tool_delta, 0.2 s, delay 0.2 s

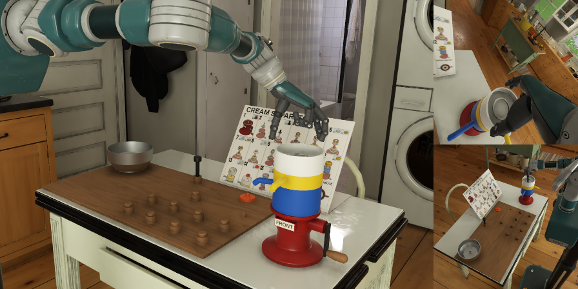R 197 258 1007, 3 100 0, 100 -3 -6, 96, tips 15 -11 123, 23 104 125, 6 105 125, -10 40 66, -21 39 60. Camera 1329, 0 27 96, 100 -2 0

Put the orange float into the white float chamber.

R577471504501499490461t500525502i500477501m500479500r500500500l500500500
